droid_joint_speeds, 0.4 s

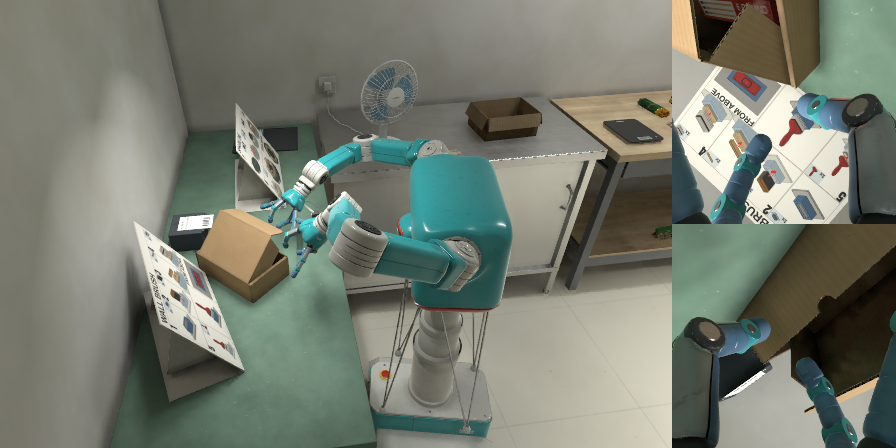R joints 61 53 -54 107 58 -45 26, 571 -105 94, 58 58 -57, 41 40 82, 30, tips 0 -22 123, 96 0 109, 0 22 123, -96 0 108. L joints 123 62 -100 132 67 -65 114, 459 140 193, 69 -9 -72, -72 -19 -66, 30, tips 0 21 123, 96 0 109, 0 -22 123, -96 0 109. Torso joints 391. Base. Camera 220 1138 1045, 9 -79 -60, -99 -10 -2

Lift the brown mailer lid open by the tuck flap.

[0.17, -0.20, -0.16, -0.44, 0.66, 0.14, -0.83, 0.77, 0.000, 0.000, 0.000, 0.000, 0.000, 0.000, 0.000, 0.000, 0.000, 0.000, 0.000, 0.000, 0.03, -0.33, -0.03, 0.33, -0.80, -0.51, 0.75, 0.77, 0.000, 0.000, 0.000, 0.000, 0.000, 0.000, 0.000, 0.000, 0.000, 0.000, 0.000, 0.000, 0.001, 0.000, 0.000, 0.000]
